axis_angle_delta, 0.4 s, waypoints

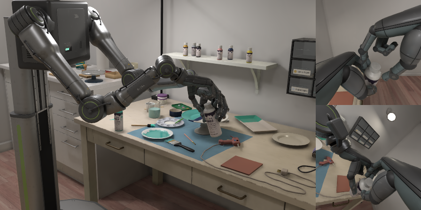R 792 -119 305, 32 11 -94, 81 49 33, 44, tips 18 25 148, 29 87 150, 8 87 149, -12 48 79, -25 46 71. L 818 -111 253, 9 -66 -74, -94 19 -29, 40, tips 20 -23 149, 30 -79 149, 7 -81 150, -12 -51 66, -26 -50 60. Camera 945 -1460 682, -25 93 -27, 97 26 0

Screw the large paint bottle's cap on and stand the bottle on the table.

right position: 0.0 -0.1 0.1; rotation: -0.30 -0.12 0.95 44.6; gripper: 4.4; thumb: 0.0 -0.1 0.1; index: 0.0 0.1 0.0; middle: 0.0 0.0 0.0; ring: 0.0 0.0 0.0; little: 0.0 0.0 0.0
left position: 0.0 0.0 0.0; gripper: 2.5; thumb: 0.3 -4.9 -1.8; index: -0.4 2.3 -0.8; middle: -0.1 2.4 -1.0; ring: 0.0 0.0 0.0; little: 0.1 0.1 0.1
